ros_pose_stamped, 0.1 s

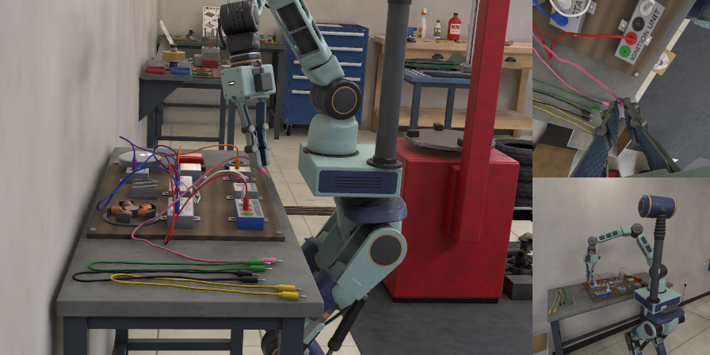R 273 466 185, -17 20 -97, -75 -66 0, 11. Base. Camera 440 2002 548, -12 -96 -25, -99 11 5
pose: {position: {x: 0.2734, y: 0.4661, z: 0.1849}, orientation: {x: -0.903, y: 0.410, z: 0.117, w: 0.055}}
gripper: {position: 0.0108}
base: {forward: 0.0000, left: 0.0000, turn_left: 0.000}

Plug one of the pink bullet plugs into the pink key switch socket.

pose: {position: {x: 0.2722, y: 0.4231, z: 0.1849}, orientation: {x: -0.910, y: 0.413, z: 0.039, w: 0.019}}
gripper: {position: 0.0000}
base: {forward: -0.0001, left: -0.0001, turn_left: 0.000}
